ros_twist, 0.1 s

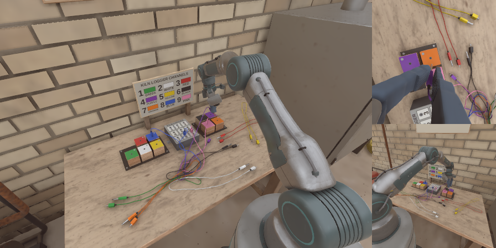R 687 -258 149, -15 -15 -98, -82 58 4, 10. Base. Camera 45 324 760, 66 -40 -64, -54 -84 -3

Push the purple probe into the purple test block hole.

twist: {linear: {x: 0.064, y: -0.069, z: -0.009}, angular: {x: 0.85, y: -0.58, z: -0.21}}
gripper: {position: 0.000}
cmd_vel: {linear: {x: 0.000, y: 0.000}, angular: {z: 0.00}}
